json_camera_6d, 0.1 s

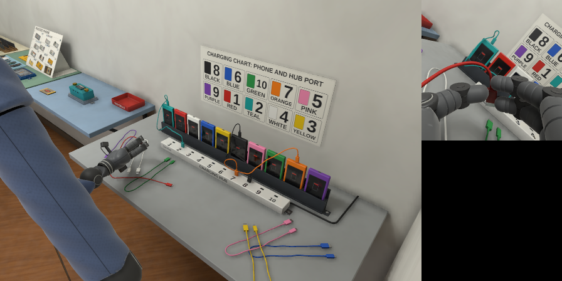R -292 9 1278, 48 -47 74, 72 -27 -64, 5, tips 0 -16 159, 15 8 162, -15 15 160. Base. Camera 1661, 1 -84 -54
{"arm": {"position": [-0.292, 0.009, 1.278], "rotation": [-0.505, -0.838, -0.206, 0.716, -0.274, -0.642], "gripper": 0.005, "thumb": [0.000, -0.016, 0.159], "index": [0.015, 0.008, 0.162], "middle": [-0.015, 0.015, 0.160]}, "base": [0.000, 0.000, 0.000]}

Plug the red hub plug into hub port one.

{"arm": {"position": [-0.247, -0.014, 1.315], "rotation": [-0.149, -0.921, -0.360, 0.801, 0.101, -0.590], "gripper": 0.000, "thumb": [0.000, -0.004, 0.152], "index": [0.015, -0.003, 0.155], "middle": [-0.015, 0.006, 0.156]}, "base": [0.000, 0.000, 0.000]}
